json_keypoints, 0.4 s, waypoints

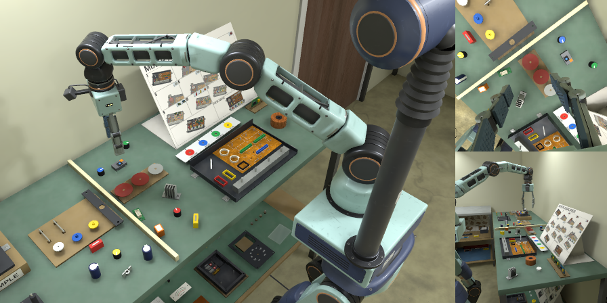R 601 330 1071, 0 -1 -100, 94 -34 0, 70. Base. Camera -274 790 1904, 51 -53 -68, -72 -70 1
{"arm": {"points": [600.6, 331.4, 1191.3, 558.5, 345.7, 1071.2, 642.7, 315.1, 1071.5]}, "base": [0.0, 0.0, 0.000]}

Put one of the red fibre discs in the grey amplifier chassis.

{"arm": {"points": [609.6, 335.3, 1029.3, 568.1, 350.2, 909.1, 652.3, 319.4, 909.6]}, "base": [-0.1, -0.1, 0.000]}
